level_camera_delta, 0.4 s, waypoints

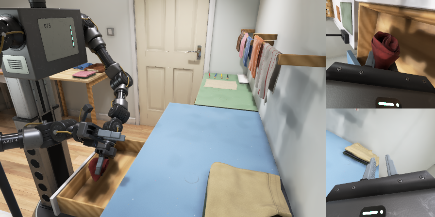R -142 372 577, 96 -4 -27, -21 -71 -67, 27. L -274 636 703, -18 65 -74, 15 76 63, 22. Base. Camera 1410, 0 42 91, 100 0 0

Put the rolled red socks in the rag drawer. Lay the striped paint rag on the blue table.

R499529501 L500528501500500500499 B500500500
